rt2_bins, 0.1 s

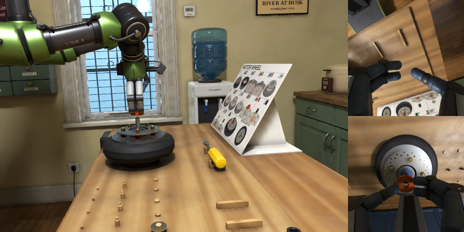R 445 -10 155, 0 1 -100, 0 -100 -1, 23, tips 0 -20 130, 12 20 131, -12 20 131. L 444 360 169, 0 0 -100, 49 87 0, 16, tips 0 17 129, 12 -16 131, -12 -16 131. Base. Camera 486 -800 284, 7 98 -18, 100 -8 -4

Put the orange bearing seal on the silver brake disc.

0 128 128 127 128 128 128 239 128 128 128 128 128 128 128 128 128 128 128 128 128 128 128 222 128 128 128 128 128 128 128 128 128 128 128 128
